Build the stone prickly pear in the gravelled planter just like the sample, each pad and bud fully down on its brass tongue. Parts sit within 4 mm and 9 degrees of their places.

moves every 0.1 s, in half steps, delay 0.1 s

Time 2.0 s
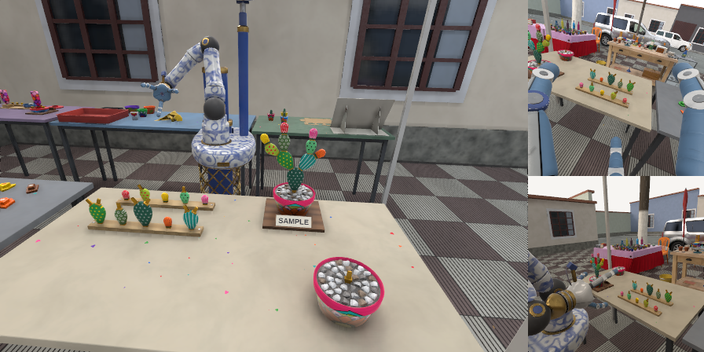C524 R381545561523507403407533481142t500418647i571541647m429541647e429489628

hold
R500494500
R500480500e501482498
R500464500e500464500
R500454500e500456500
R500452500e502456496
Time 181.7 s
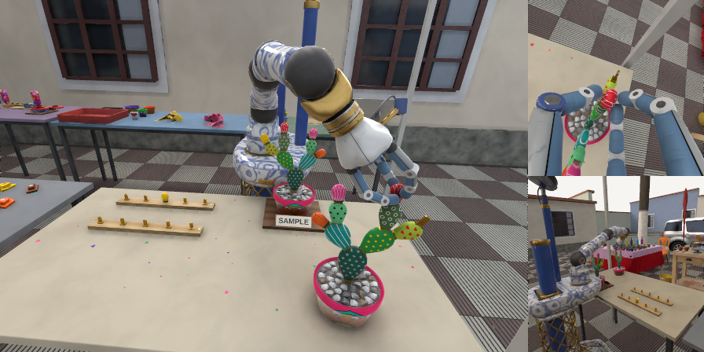C524 R560552351567574493478510403028t500468647i514509645m485509645e502508435

Rt500488500m482510502
Rt500496500
Rt500502500
Rt500504500i502501500
R498498499t500501500i498499500m502499500
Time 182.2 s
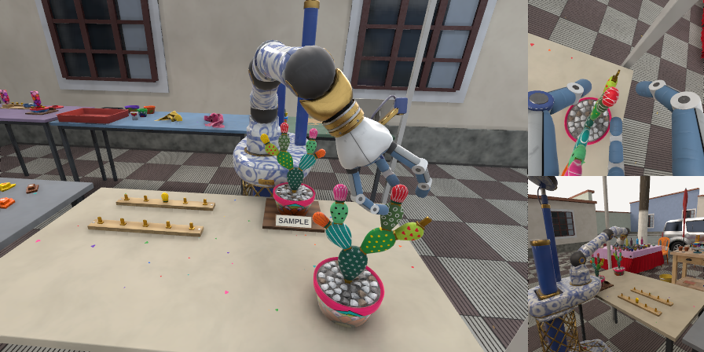C524 R560552351567574493478510403061t500459647i532519647m468519647e502508435

R487486502t500505500i497498500m504498500
R473472504t500505500
R460462506504504502500t500505500
R453462507508510502500t500501500i499499500m501499500
R442464510512518504500t500505499i493496498m506496498
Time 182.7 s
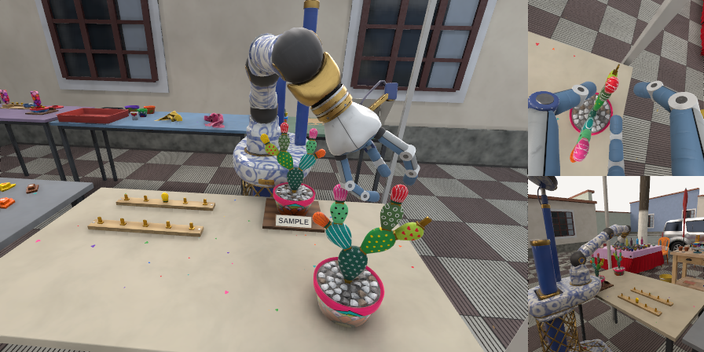C524 R552545352566575492475513404052t500464647i529517647m472517647e499505437

R432466513516526504500t500501500i499500500m500499500
R425474517519532503500t500505499i495497499m504497499
R424484519519532503500t500500501i503502501m497502501
R424490519519532503500
R426494520520532501500
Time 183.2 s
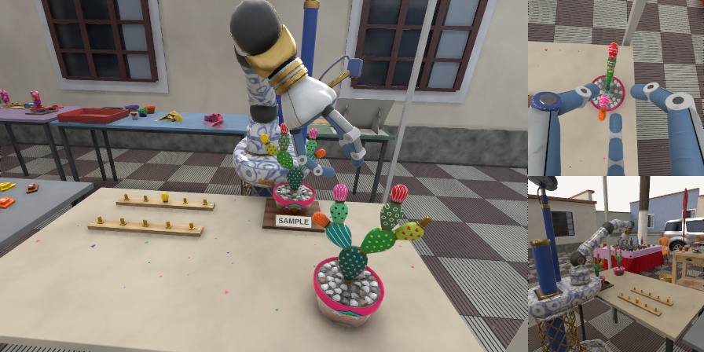C524 R532539356561578487449526418048t500467647i527516646m473516646e491494445

R425496521518532500500
R425496521517534502500
R425496521517534502500
R428498520518532500500
R428500520518532500500
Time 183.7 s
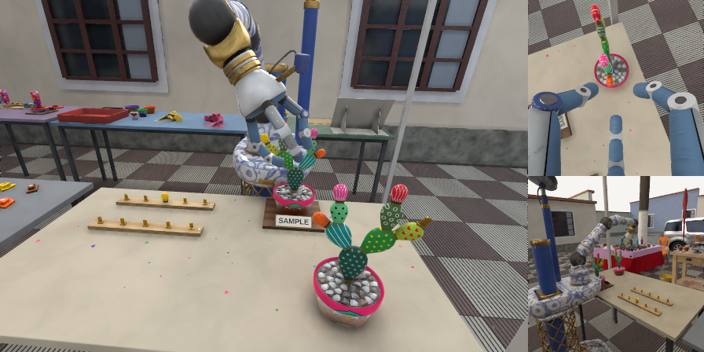C524 R512539361555581482426538444050t500467647i528517647m472516647e485486454

R427500522518534500500
R427498522517534502500
R428502525517532502500
R430506526518532500500
R430508529519532499500
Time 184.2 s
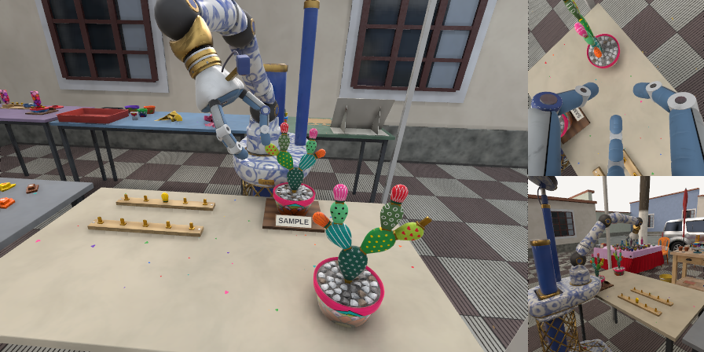C524 R492539368549585479413544477050t500467647i528517647m472516647e481482460

R430512533521532500500
R435516538521532500500
R436522543519532499500
R437526546519532499500
R440530549520532497500
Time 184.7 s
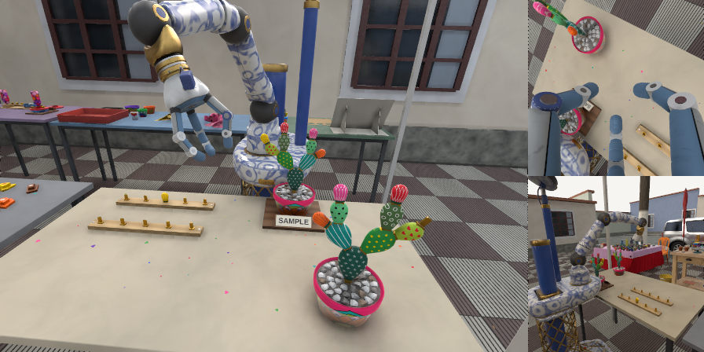C524 R473545379544588481413547513050t500467647i528517647m472516647e478479465

R441536555521530495500
R445542561521530495500
R449548566521530495500
R449552570521532495500e480494521
R449552570520532492500
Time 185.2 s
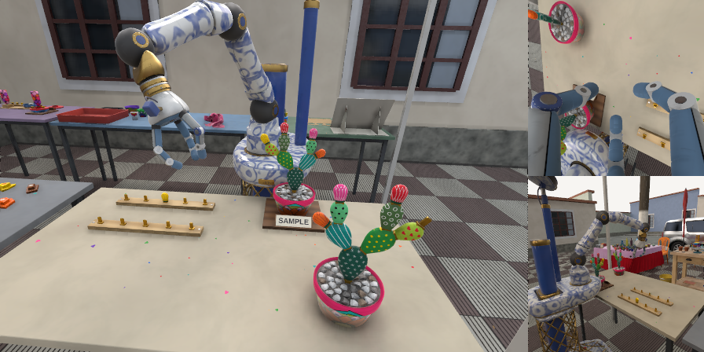C524 R458557396543589484424545547050t500467647i528517647m472516647e474477471

R448552572520530492500
R449554570521530495500
R449554570521530495500
R448554572521530495500
R448554572521530495500
